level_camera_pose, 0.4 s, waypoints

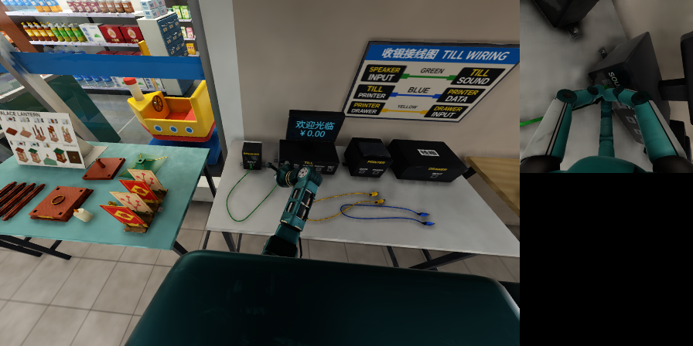R 121 615 540, 7 56 83, 88 -42 21, 2, tips 0 -12 152, 3 1 147, -11 6 151. Base. Head -85 50. Camera 1488, 0 76 64, 100 0 0
R530654385507556583588458521002t500500500i500500500m500500500 B500500500 E500500

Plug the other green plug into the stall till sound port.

R530654386507556583588458521002t500499500i501500500m499500500
